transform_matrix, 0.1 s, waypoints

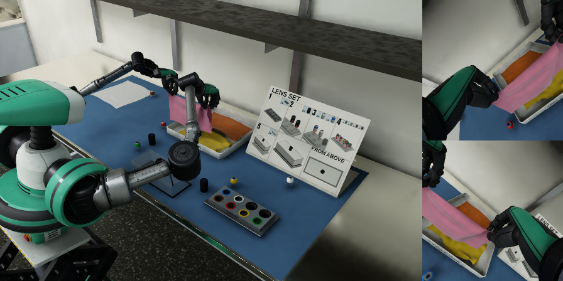R 683 -106 206, 20 8 -98, 96 17 22, 0, tips 16 42 123, 21 56 125, 4 57 125, -12 50 122, -28 53 109. L 684 89 202, 19 -5 -98, -97 16 -20, 0, tips 15 -40 124, 21 -53 126, 4 -52 124, -13 -47 122, -28 -49 109. Base. Camera -276 -995 906, 62 56 -55, 67 -75 0
right matrix: -0.185 0.961 0.204 0.683 0.982 0.172 0.081 -0.106 0.043 0.215 -0.976 0.206; gripper: 0.000; thumb: 0.016 0.042 0.123; index: 0.021 0.056 0.125; middle: 0.004 0.057 0.125; ring: -0.012 0.050 0.122; little: -0.028 0.053 0.109
left matrix: -0.168 -0.966 0.194 0.684 -0.985 0.161 -0.055 0.089 0.022 -0.200 -0.979 0.202; gripper: 0.000; thumb: 0.015 -0.040 0.124; index: 0.021 -0.053 0.126; middle: 0.004 -0.052 0.124; ring: -0.013 -0.047 0.122; little: -0.028 -0.049 0.109
base: 0.000 0.000 0.000

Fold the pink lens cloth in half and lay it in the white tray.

right matrix: -0.186 0.962 0.198 0.682 0.982 0.174 0.075 -0.103 0.038 0.209 -0.977 0.206; thumb: 0.017 0.055 0.118; index: 0.020 0.047 0.122; middle: 0.004 0.052 0.123; ring: -0.012 0.051 0.122
left matrix: -0.168 -0.968 0.187 0.685 -0.985 0.161 -0.056 0.091 0.024 -0.193 -0.981 0.201; thumb: 0.016 -0.055 0.118; index: 0.020 -0.042 0.122; middle: 0.004 -0.049 0.123; little: -0.028 -0.051 0.109
base: 0.012 -0.042 0.000
